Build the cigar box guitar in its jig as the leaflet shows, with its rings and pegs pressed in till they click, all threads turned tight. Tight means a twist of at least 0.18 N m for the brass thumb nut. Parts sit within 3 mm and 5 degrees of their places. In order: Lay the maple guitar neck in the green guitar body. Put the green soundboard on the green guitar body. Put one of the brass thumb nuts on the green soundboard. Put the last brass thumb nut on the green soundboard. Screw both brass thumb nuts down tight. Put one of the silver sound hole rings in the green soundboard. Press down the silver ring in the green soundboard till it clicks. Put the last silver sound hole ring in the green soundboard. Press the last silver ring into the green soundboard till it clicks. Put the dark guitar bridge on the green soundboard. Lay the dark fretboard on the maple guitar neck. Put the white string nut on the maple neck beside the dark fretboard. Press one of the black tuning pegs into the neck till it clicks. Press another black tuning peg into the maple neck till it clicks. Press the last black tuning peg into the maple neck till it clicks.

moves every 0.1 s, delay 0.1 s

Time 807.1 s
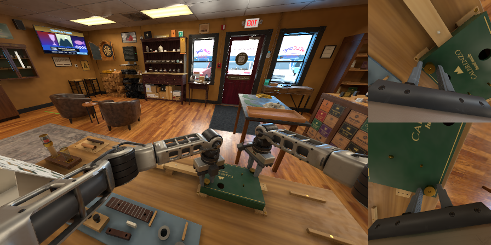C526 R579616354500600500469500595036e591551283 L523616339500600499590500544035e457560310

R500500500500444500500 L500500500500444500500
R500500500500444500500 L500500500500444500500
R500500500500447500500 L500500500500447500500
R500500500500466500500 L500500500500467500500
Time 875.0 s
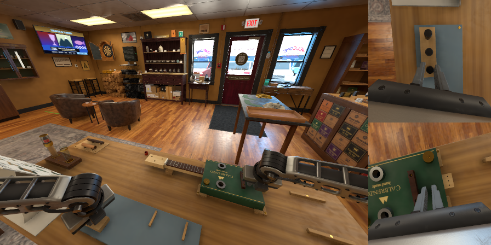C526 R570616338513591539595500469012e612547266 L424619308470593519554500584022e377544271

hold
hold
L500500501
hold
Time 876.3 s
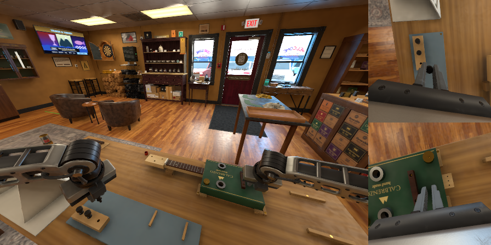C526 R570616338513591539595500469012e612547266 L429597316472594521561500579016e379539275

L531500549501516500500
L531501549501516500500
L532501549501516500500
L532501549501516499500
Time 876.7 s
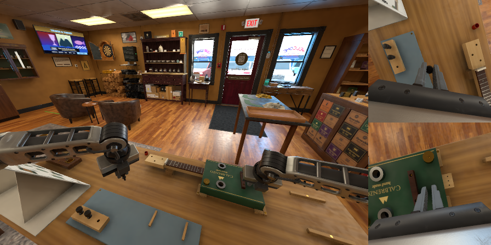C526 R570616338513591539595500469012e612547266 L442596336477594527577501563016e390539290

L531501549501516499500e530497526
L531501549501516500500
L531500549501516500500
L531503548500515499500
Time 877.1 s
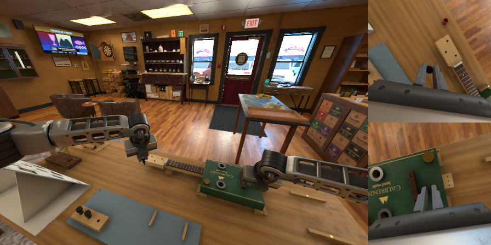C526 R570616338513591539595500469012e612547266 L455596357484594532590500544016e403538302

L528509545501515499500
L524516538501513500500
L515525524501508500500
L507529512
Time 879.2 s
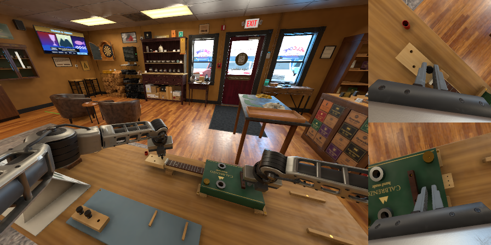C526 R570616338513591539595500469012e612547267 L469611378493593535598500521016e421547310

L501510499498500501500
L500511498
L500513498
L500515497497500500500
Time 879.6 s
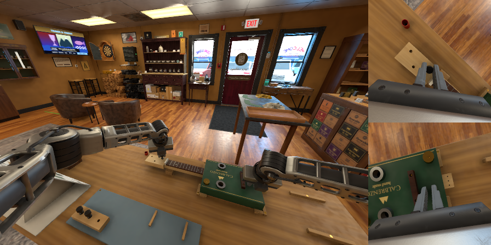C526 R570616338513591540595500469012e612547267 L469613378492593535598501521016e422547311

L500517497
L499519496
L499517496497500500500
L499520496496500500500
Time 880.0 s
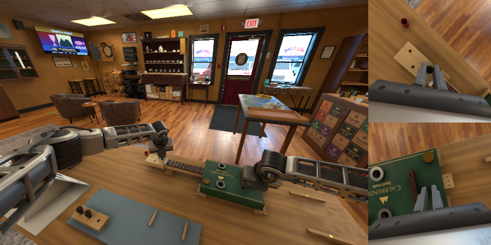C526 R570616338513591540595500469012e612547267 L469614378492593535598500521016e422548311

L499522495
L499525494
R500502502500500500500 L500502502500500500500
L500501502499500500500
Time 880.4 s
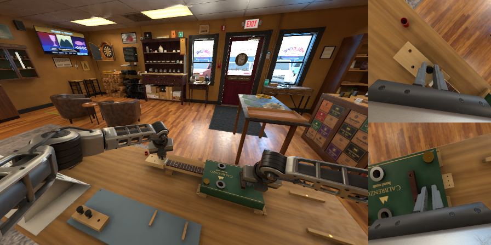C526 R570616338513591540595500469012e612547267 L469614379492593535598500522016e423548311

hold
hold
hold
hold
L500501501500500500510
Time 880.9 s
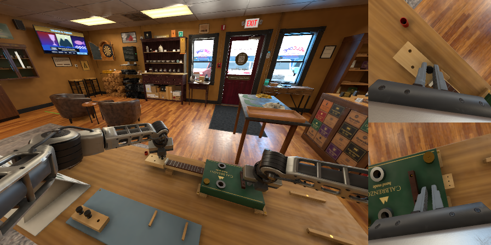C526 R570616338513591540595500469012e612547266 L469614378492594534598500522016e423548311

hold
L500500500
L500489498
L500475495
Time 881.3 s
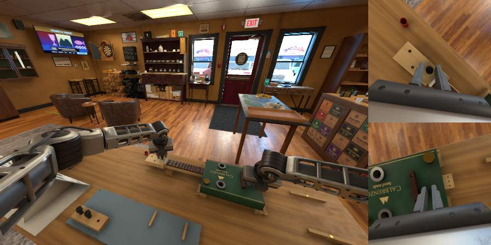C526 R570616338513591540595500469012e612547266 L469614378492594534598501521026e423548310

L493471485500501500500
L484476474500502500500
L474487464500504500500
L468496458500505500500
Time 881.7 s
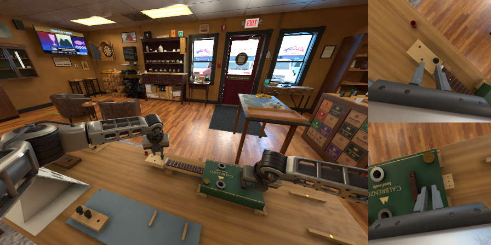C526 R570616338513591540595500469012e612547266 L465603370493593535598500519026e414543308

L464501455500505500500
L464503454499504500500
L464503454499505500500
L465503454499505500500
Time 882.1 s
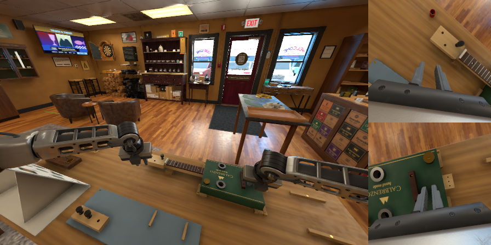C526 R570616338513591540595500469012e612547266 L450603351496593536599500513026e395542295

L464503454500505500500
L464502455500505501500
L465502455499505501500
L465502455499505500500
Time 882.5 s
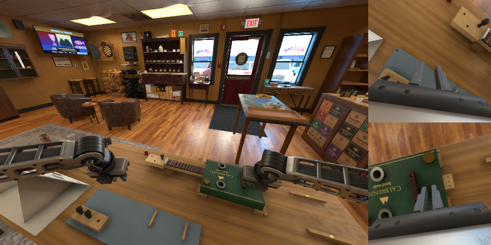C526 R570616338513591540595500469012e612547266 L435603332498593536600500505026e379541274

L465502455500505500500
L465503455500504500500e487491429
L470508464500504500500e495493441
L477513475500503500500e500495458
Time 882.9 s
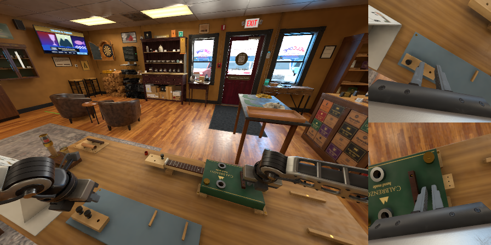C526 R570616338513591540595500469012e612547266 L420604312501593536600500498026e370537246

L486511487
L495506495499501500500
hold
hold
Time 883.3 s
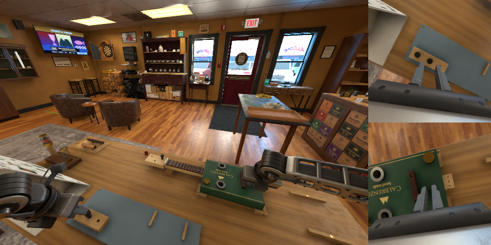C526 R570616338513591540595500469012e612547266 L415608307502593536600500495026e370536234

L500510505
L501520509
L501524510
L500520508
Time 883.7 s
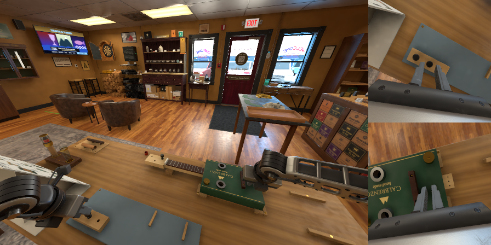C526 R570616338513591540595500469012e612547266 L416613310502593536600500495026e370536238

L500514505
L500508503
hold
hold
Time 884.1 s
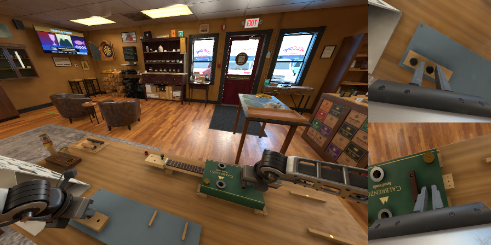C526 R570616338513591540595500469012e612547266 L415619312502593536600500495026e370537244

L501500500500500500496
hold
hold
L500500500500500500478
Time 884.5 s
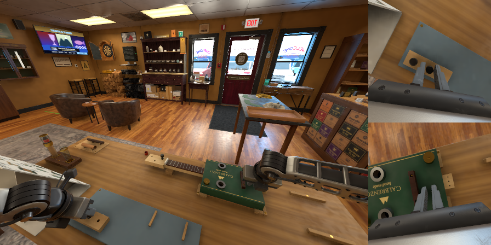C526 R570616338513591540595500469012e612547266 L416619312502593536600500495022e370537244

hold
hold
hold
L500486501
L500470501
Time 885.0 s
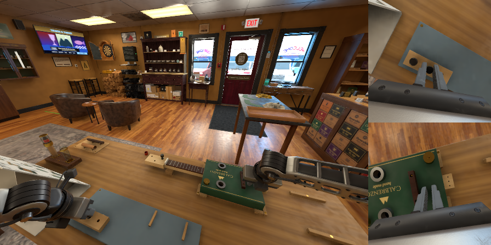C526 R570616338513591540595500469012e612547266 L416618312502593536600500495016e370537244

L502461502
L504460505
L511465517
L519473528
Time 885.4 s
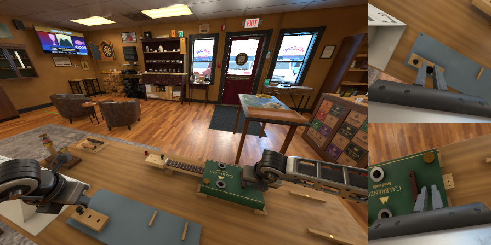C526 R570616338513591540595500469012e612547266 L417602314502593536600500495016e370536239

L526485537
L530494542
L531499544
L531501545e520501557
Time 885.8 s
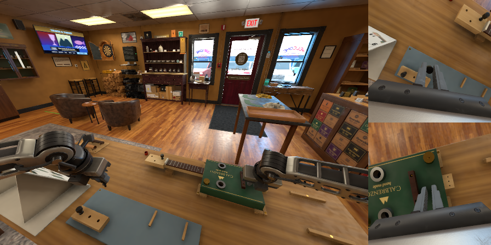C526 R570616338513591540595500469012e612547266 L428596329502593536600500495016e373538259

L531501544
L531499544
L531500544
L531500544
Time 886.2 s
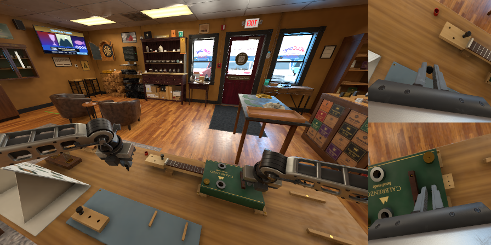C526 R570616338513591540595500469012e612547266 L441596348502593536600500495016e383539281

L531501544
L530502543
L527508539
L522516533e534505524
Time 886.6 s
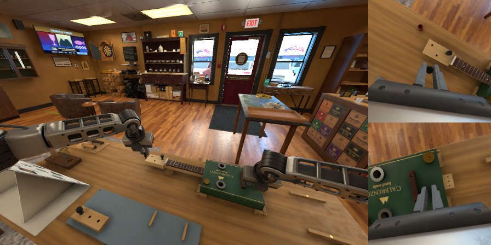C526 R570616338513591540595500469012e612547266 L454597367502593535600500495016e398541298

L514525521
L505528510
L500520503
L499507501500500500500
